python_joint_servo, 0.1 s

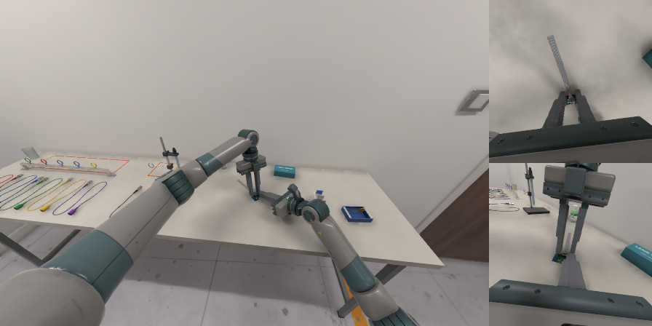R joints 25 19 -30 109 -137 53 -10, 685 -12 817, 62 68 -39, 74 -67 1, 0. L joints 71 8 -60 59 74 -103 83, 698 23 817, -19 -15 -97, 60 -80 1, 26. Torso joints 622. Camera 141 9 1366, 82 9 -57, 11 -99 0
right.servo_j([0.441, 0.335, -0.515, 1.895, -2.398, 0.917, -0.178])
right.gripper.move(0.000)
left.servo_j([1.246, 0.134, -1.051, 1.028, 1.285, -1.806, 1.453])
left.gripper.move(0.026)
torso.move(0.622)

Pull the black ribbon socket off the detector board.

right.servo_j([0.445, 0.333, -0.525, 1.878, -2.403, 0.940, -0.174])
left.servo_j([1.247, 0.130, -1.052, 1.016, 1.284, -1.804, 1.446])
left.gripper.move(0.000)
